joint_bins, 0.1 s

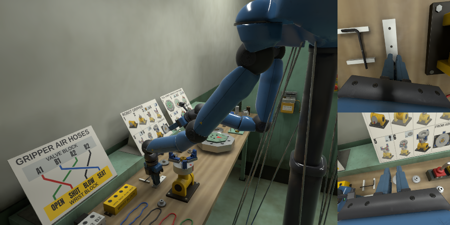R joints -15 -3 110 -14 -54 -163, 581 -128 1059, 82 1 -58, 2 -100 0, 17. L joints -9 29 40 11 -70 82, 556 104 828, -4 -17 -98, -97 23 0, 9. Torso joints 832. Base. Camera -56 989 1542, 49 -82 -29, -86 -50 -3

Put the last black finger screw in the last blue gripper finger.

128 128 128 128 128 128 45 128 126 133 128 124 129 0 128 128 128 128
